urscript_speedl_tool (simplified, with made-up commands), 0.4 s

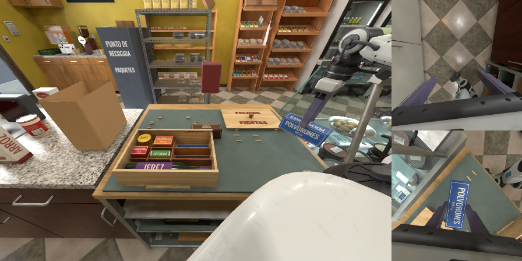R 435 287 423, -1 100 1, -81 -1 -58, 57. L -451 378 -273, 0 100 0, -18 0 98, 128. Base. Head -40 38. Camera 472, 0 62 79, 100 0 0

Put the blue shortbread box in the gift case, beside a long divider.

right: speedl(in_tool([-0.068, 0.094, 0.002, -0.04, 0.02, -1.04]), a=5)
right: rq_move(151)
left: speedl(in_tool([0.000, 0.000, 0.000, 0.00, 0.00, 0.00]), a=5)
left: rq_move(0)
set_base([0.000, 0.000, 0.000])
set_head([0.00, 0.00])
